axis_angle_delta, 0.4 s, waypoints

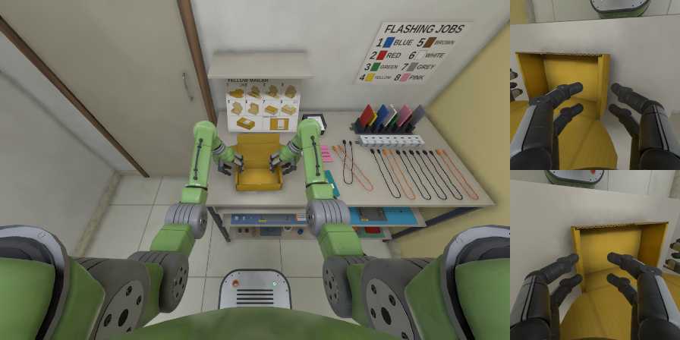R 581 -108 106, -1 34 -94, -1 94 34, 41, tips 18 -31 148, 18 26 146, -18 26 146, -18 -29 147. L 579 93 105, 1 -34 -94, -2 94 -34, 40, tips 18 31 148, 18 -26 147, -18 -26 147, -18 30 148. Base. Head 0 56. Camera 111 0 799, 55 0 -83, 0 -100 0

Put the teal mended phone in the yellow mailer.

right position: -3.6 -5.0 1.5; rotation: 0.71 0.57 0.41 0.2; gripper: 3.6; thumb: 0.0 0.5 -0.1; middle: 0.0 0.0 0.0; ring: 0.0 0.2 0.0
left position: -3.8 4.8 1.4; rotation: -0.71 0.01 -0.70 0.8; gripper: 3.6; thumb: 0.0 -0.4 -0.2; index: 0.0 0.0 0.0; middle: 0.0 0.0 0.0; ring: 0.0 -0.4 -0.1
base: 0.0 0.0 0.0
